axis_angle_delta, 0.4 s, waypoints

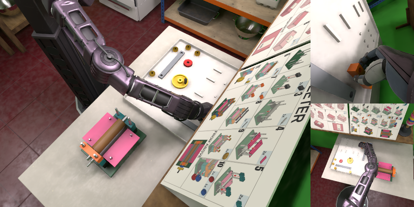R 609 -397 28, 29 -24 -93, 64 77 0, 19, tips 12 23 105, 20 54 106, 5 55 105, -8 34 56, -18 33 50. Base. Camera 489 -757 802, -10 47 -88, 99 13 -4

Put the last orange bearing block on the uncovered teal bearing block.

position: 0.0 0.0 0.3; gripper: 0.2; thumb: 0.2 1.8 -0.6; index: -0.1 -0.9 -0.2; middle: -0.1 -0.6 -0.2; ring: 0.0 0.0 -0.3; little: 0.0 0.0 -0.2
base: 0.0 0.0 0.0
